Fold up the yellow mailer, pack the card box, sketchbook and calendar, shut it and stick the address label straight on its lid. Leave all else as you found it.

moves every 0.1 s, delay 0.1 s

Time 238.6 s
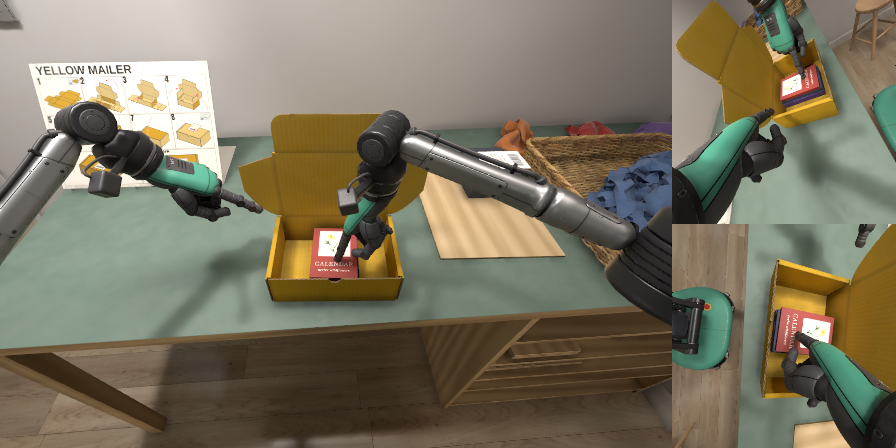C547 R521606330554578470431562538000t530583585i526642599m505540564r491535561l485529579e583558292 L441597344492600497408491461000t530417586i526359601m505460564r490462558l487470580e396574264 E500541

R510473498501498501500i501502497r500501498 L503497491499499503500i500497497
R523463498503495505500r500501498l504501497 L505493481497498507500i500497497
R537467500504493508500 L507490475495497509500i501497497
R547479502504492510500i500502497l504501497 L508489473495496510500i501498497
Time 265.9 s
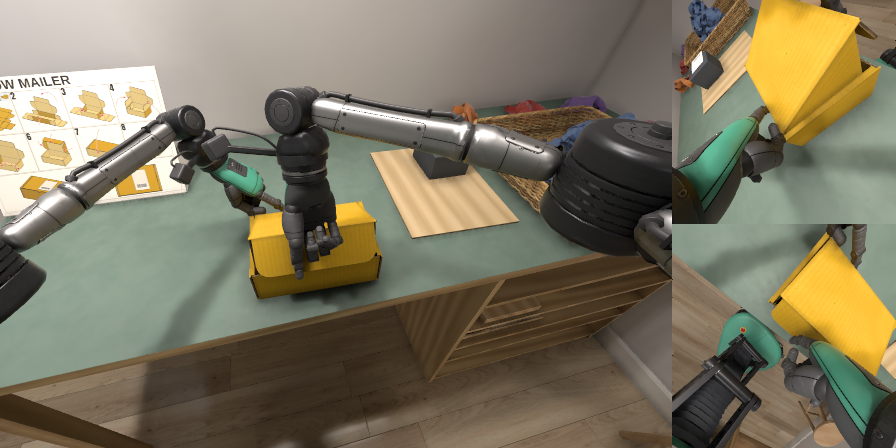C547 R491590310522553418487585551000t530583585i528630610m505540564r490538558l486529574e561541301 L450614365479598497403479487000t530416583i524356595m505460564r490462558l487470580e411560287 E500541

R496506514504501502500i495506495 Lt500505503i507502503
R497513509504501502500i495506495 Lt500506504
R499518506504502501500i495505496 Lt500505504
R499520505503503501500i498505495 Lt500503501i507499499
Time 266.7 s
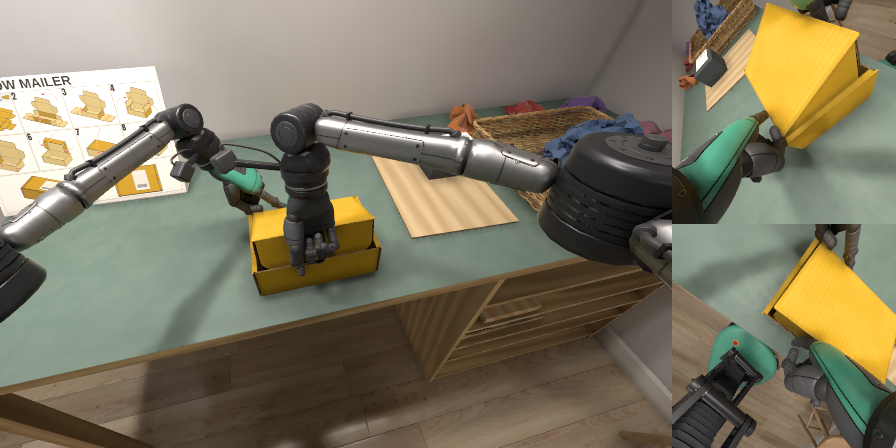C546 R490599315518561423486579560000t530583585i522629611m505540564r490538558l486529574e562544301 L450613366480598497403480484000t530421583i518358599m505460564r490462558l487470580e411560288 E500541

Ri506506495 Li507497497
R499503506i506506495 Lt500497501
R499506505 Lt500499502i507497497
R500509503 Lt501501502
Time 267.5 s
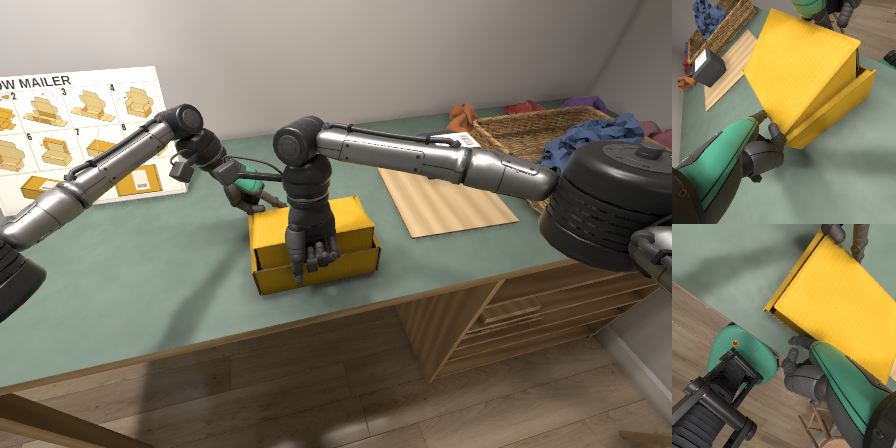C546 R490602314517561423486579560000t530583585i528628611m505540564r490538558l486529574e563546301 L450613366480598497403480485000t531417582i516357597m505460564r490462558l487470580e411560288 E500541

Ri495503497m500501501
Ri496503497
R500501505i499503498
R501505503i504503498
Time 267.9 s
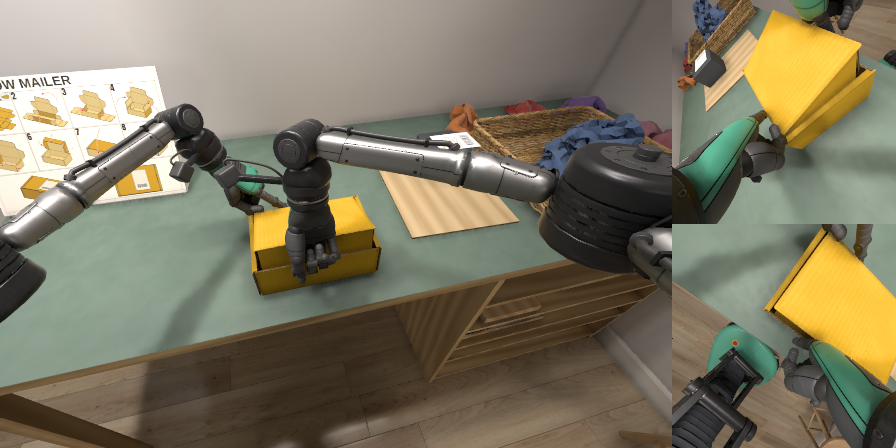C547 R490603313518561423487579560000t530583585i522633608m505541564r490538558l486529574e563546300 L450613366480598497403480485000t531419583i516357597m505460564r490462558l487470580e411560288 E500541

R501510502i506502498
R501512502e498502500
R501510502i506502498
Ri503502498
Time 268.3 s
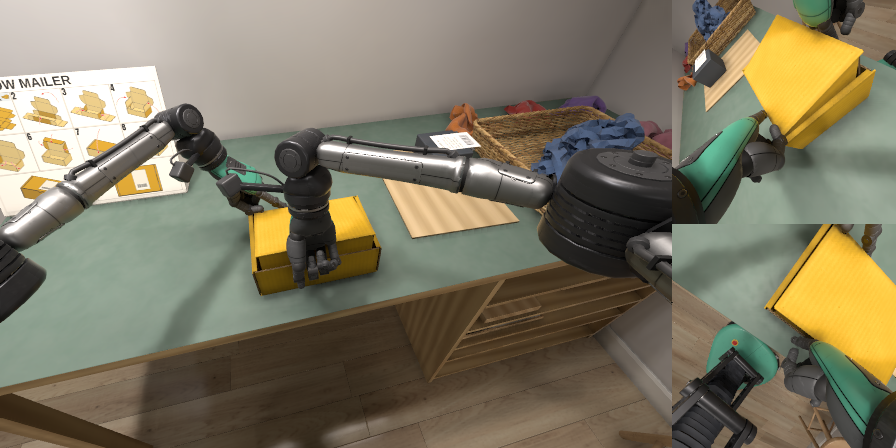C547 R490607312518561423487579559000t530583585i527632609m505541565r490538558l486529574e563547300 L450613366480598497403480485000t531420583i516357597m505460564r490462558l487470580e411560288 E500541

R500501504i501503498
Ri496503498
Ri495503497
Ri495503497 L498500499
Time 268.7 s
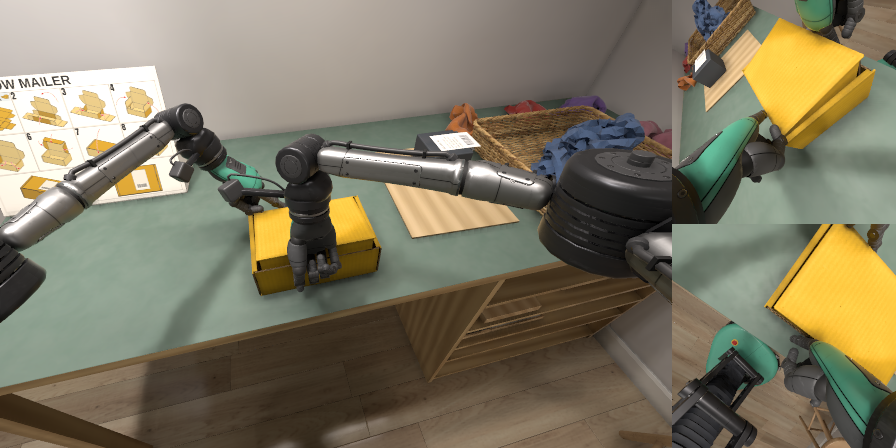C547 R490608312518561423487579559000t530583585i528633608m505541565r490538558l486529574e563548300 L450613366480598497403480485000t531420583i516357597m505460564r490462558l487470580e411560288 E500541

R500499504i495503497 L486493505500500500500
L475483509500497500500t499497501i507497497
R500499501i499502497 L474472506501497500500i508498497
Ri503502498 L480467498501498500500i507498497
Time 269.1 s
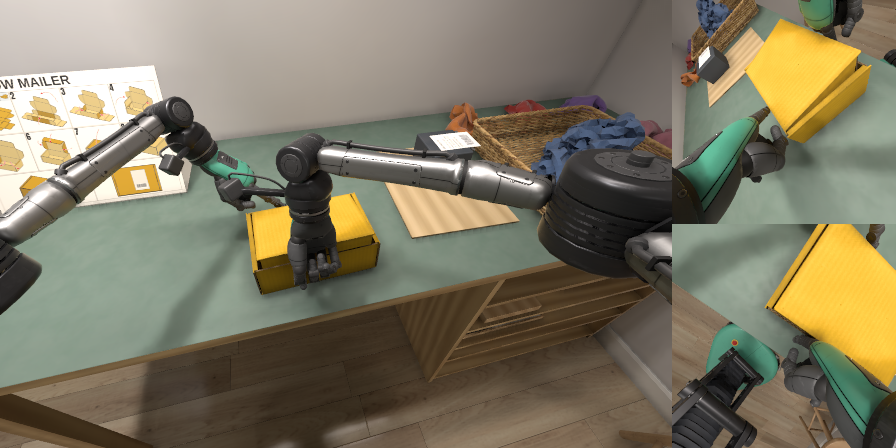C547 R490608312518561422487580559000t530583585i522635606m505541565r490538558l486529574e563548300 L444610367480598496404479482000t531420585i523355595m505460564r490462558l487470580e410557287 E500541

Ri506502498 L489476493t500499500i504499498
Ri506505495 L496490495i501498497
hold
Ri500504495
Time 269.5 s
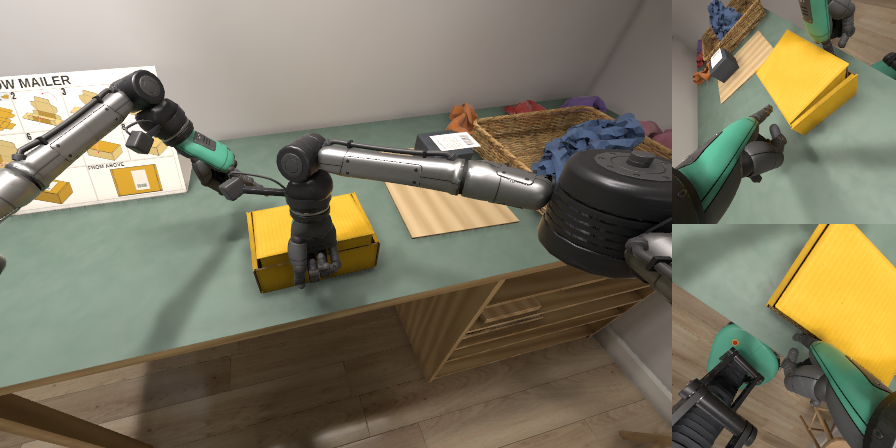C547 R491608313517560422487580559000t530583585i526637604m505541565r490538558l486529574e563548300 L439600366480598497404480481000t530417585i528355595m505460564r490462558l487470580e406555286 E500541

Ri498505494 L500500500
Ri496506494 L499496497
Ri495505494 L498489491500499500500
R501500499i497504495 L499486483
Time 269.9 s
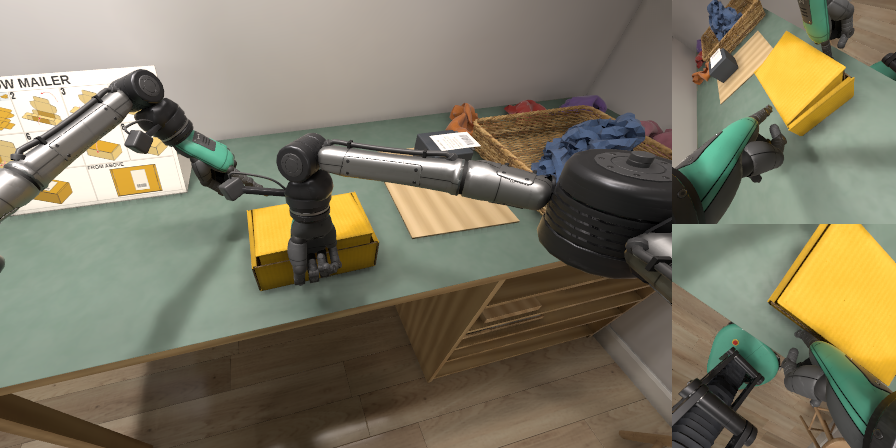C547 R491608312518560422487580559000t530583585i526644597m505541565r490538558l486529574e563548300 L439600366480598496404480481000t530417585i527355595m505460564r490462558l487470580e405555285 E500541

Ri501502498 L503491472
R501500498i503502497 L506497463499500500500
Ri503501498 L507500460
R500499498i502498502 L508501460
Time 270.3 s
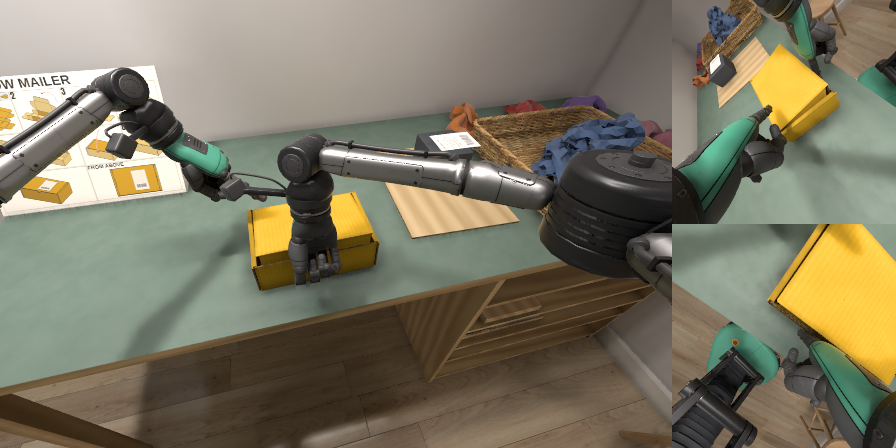C547 R491608312517560422487580559000t530583585i524647593m505541565r490538558l486529574e563548300 L439596357480598496404479480000t530417585i527355595m505460564r490462558l486470580e396556277 E500541

Ri501496504 L509501460
Ri501496505 L508503465
R500500499i500498502 L504509479
L502513491
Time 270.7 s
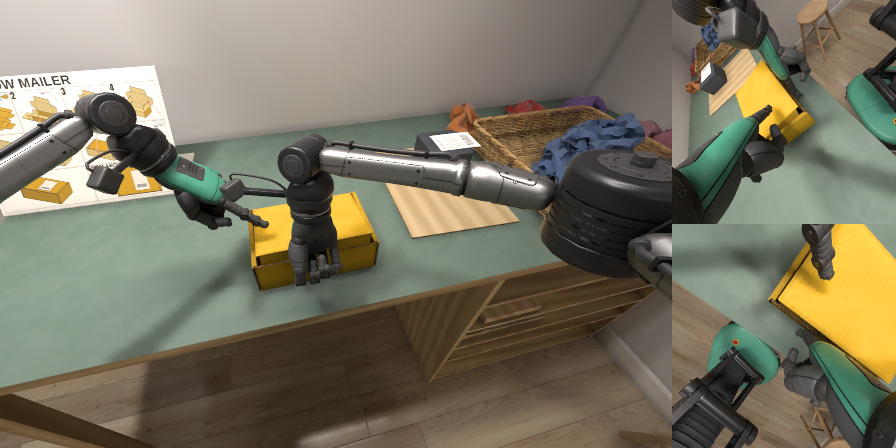C547 R491608312517560422487580559000t530583585i527644596m505541565r490538558l486529574e564548300 L442597340479598496404479480000t530417585i527355595m505460564r490462558l486470580e388556267 E500541

Ri500501499 L501515496
Ri499500500 L501513497
hold
Ri500500501 L500502499i500498497
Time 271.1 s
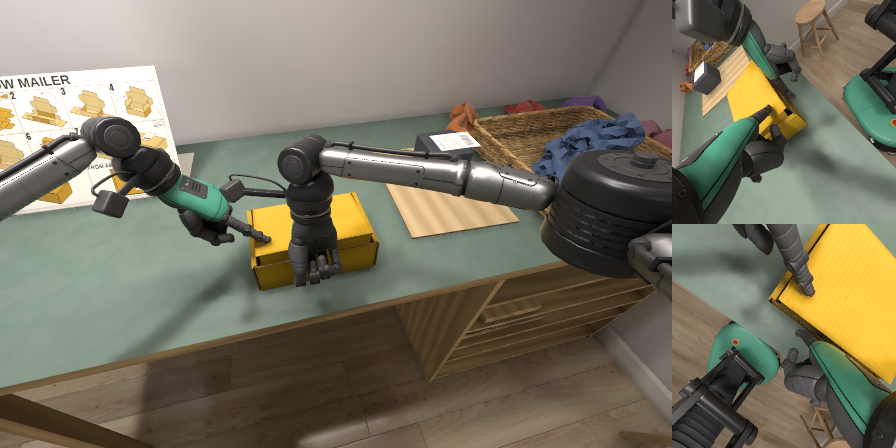C547 R491608311517560422487580559000t530583585i527643597m505541565r490538558l486529574e564548300 L443603336480598496404479480000t530417585i527354595m505460564r490462558l486470580e387558264 E500541

Li500497496
hold
Ri500502498
Li500500499
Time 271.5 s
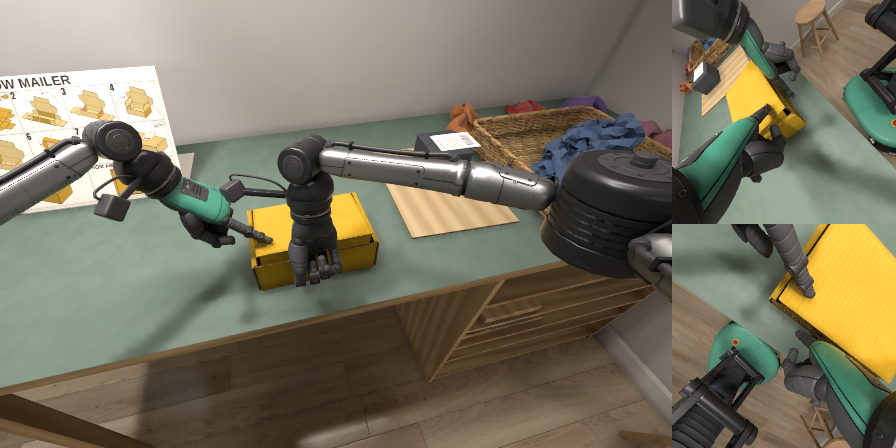C547 R491608311517560422487580559000t530583585i527644597m505541565r490538558l486529574e564548300 L443603335480598496404479480000t530417585i527352592m505460564r490462558l486470580e386558264 E500541

R501499500i500502497 Li500501502
Ri500502497 Li500503504
Li500504505
hold
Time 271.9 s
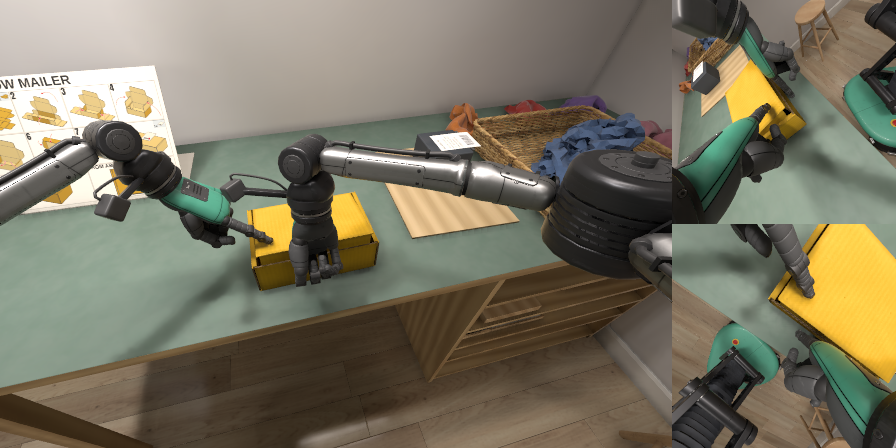C547 R491608312517560422487580559000t530583585i527644597m505541565r490538558l486529574e564548300 L443603335480598496404479480000t530417585i527353593m505460564r490462558l486470580e386558264 E500541

Li500504505
Li500506507
R501498497 L499503500i500507508e499497500
R502496493 L499507500500499500500
R503494491 L500508499
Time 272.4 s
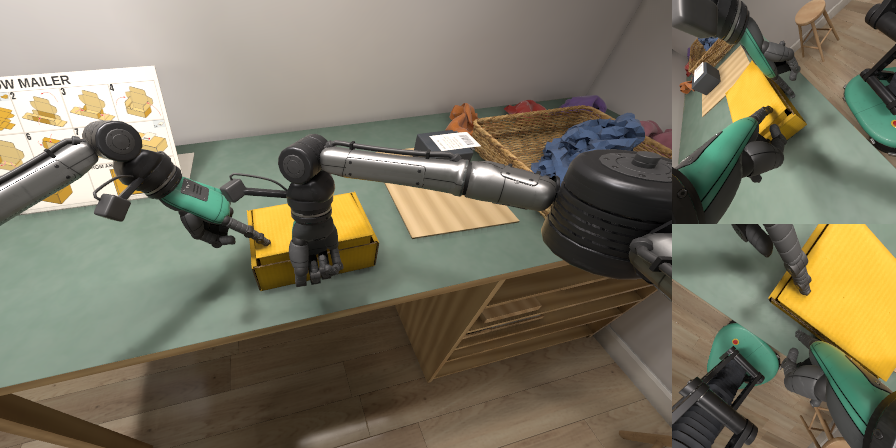C547 R491608311517560422487580559000t530583585i527644597m505541565r490538558l486529574e564548300 L443604336480598496404479480000t530417585i527358599m505460564r490462558l486470580e386558264 E500541

R503494491 L500510498i499500499
R502493491 L500509499i499497496
R502492491 L500509499i499496495
R506480490501499500500 L501506499i499495493
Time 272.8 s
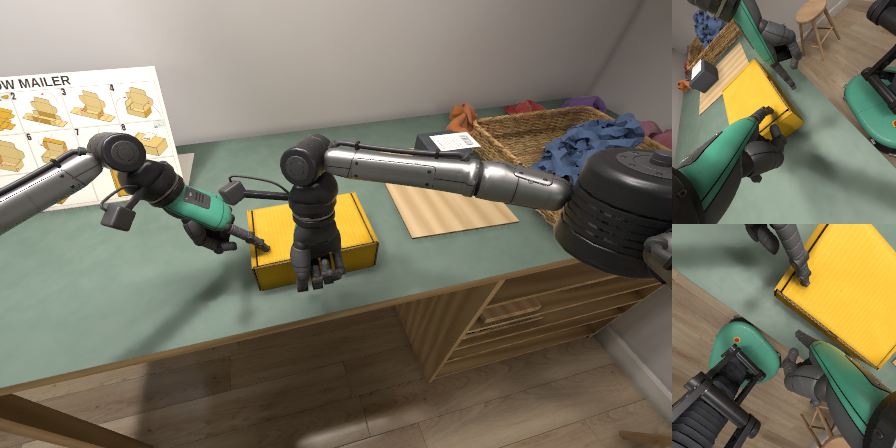C547 R492605307517560422487580559000t530583585i527644597m505541565r490538558l486529574e567547299 L443608335480598495404480479000t530417585i526358598m505460564r490462558l486470580e386558264 E500541

R510465489502497501500 Li500497496
R518465494505494503500 L501500500i501500501
R526475501508490504500 Li501502504
R531483506510487505500e532486491 Li501503504
